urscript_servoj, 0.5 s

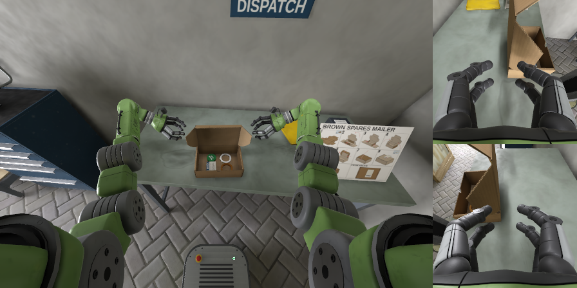R joints 21 51 24 18 104 -134 41, 662 -209 185, 4 82 -57, 100 -5 0, 43, tips 18 -29 147, 18 29 147, -18 29 146, -18 -29 147. L joints 19 47 31 13 104 -134 40, 655 185 185, 1 -82 -57, -100 -1 0, 42, tips 18 29 147, 18 -29 146, -18 -29 146, -18 29 146. Torso joints 738. Base. Head 0 50. Camera 113 0 730, 64 0 -77, 0 -100 0
servoj([0.3650, 0.8825, 0.4122, 0.3161, 1.8165, -2.3474, 0.7127]) # right
rq_move(169) # right
set_thumb([0.018, -0.029, 0.147]) # right
set_index([0.018, 0.029, 0.147]) # right
set_middle([-0.018, 0.029, 0.146]) # right
set_ring([-0.018, -0.029, 0.147]) # right
servoj([0.3289, 0.8155, 0.5461, 0.2352, 1.8074, -2.3307, 0.6973]) # left
rq_move(171) # left
set_thumb([0.018, 0.029, 0.147]) # left
set_index([0.018, -0.029, 0.146]) # left
set_middle([-0.018, -0.029, 0.146]) # left
set_ring([-0.018, 0.029, 0.146]) # left
set_torso([0.738])
set_base([0.000, 0.000, 0.0000])
set_head([-0.0003, 0.8723])

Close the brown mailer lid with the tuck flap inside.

servoj([0.2759, 0.8916, 0.4447, 0.2478, 1.8652, -2.4453, 0.7089]) # right
set_thumb([0.018, -0.030, 0.146]) # right
set_middle([-0.018, 0.030, 0.146]) # right
servoj([0.2445, 0.7657, 0.6353, 0.1940, 1.8515, -2.4099, 0.7189]) # left
